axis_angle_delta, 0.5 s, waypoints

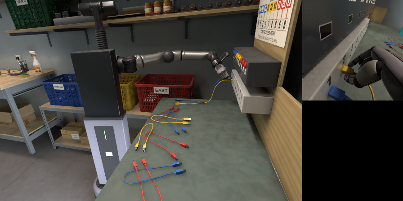R 40 -796 189, -17 -59 -79, -97 22 4, 9, tips 7 25 103, 13 55 105, 5 38 52, -8 36 46. Base. Camera -1060 -457 521, 91 14 -39, 12 -99 -7

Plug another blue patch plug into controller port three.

position: 0.1 7.5 1.2; rotation: 0.37 0.18 -0.91 4.7; gripper: 1.0; thumb: 0.4 -0.3 0.1; index: 0.0 0.0 0.0; middle: 0.0 -0.2 0.8; ring: 0.0 -0.2 0.7
base: 0.0 0.0 0.0
